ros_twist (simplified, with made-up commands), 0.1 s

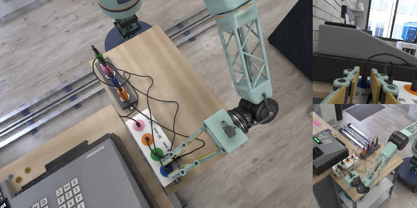R 1046 -311 98, 0 -99 -13, -100 0 0, 27. Camera 1031 -327 705, -30 14 -94, 54 84 -4

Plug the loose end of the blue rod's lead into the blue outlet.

twist: {linear: {x: 0.004, y: 0.121, z: 0.020}, angular: {x: -0.01, y: 0.09, z: 0.09}}
gripper: {position: 0.027}
